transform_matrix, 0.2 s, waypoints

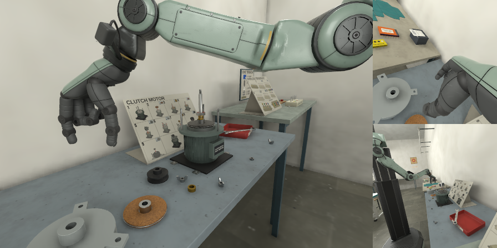R -199 703 227, -7 -1 -100, -21 98 1, 51, tips 19 10 149, 19 107 150, 8 53 90, -14 48 80. Base. Camera -434 366 337, 88 42 -24, 42 -91 -4
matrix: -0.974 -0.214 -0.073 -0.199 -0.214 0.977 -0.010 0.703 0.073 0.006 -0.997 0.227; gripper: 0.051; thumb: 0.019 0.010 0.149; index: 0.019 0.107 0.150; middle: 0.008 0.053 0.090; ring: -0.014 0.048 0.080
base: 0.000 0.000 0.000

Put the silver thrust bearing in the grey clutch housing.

matrix: -0.972 -0.214 -0.099 -0.149 -0.213 0.977 -0.016 0.717 0.100 0.005 -0.995 0.260; gripper: 0.037; thumb: 0.019 0.020 0.149; index: 0.019 0.097 0.150
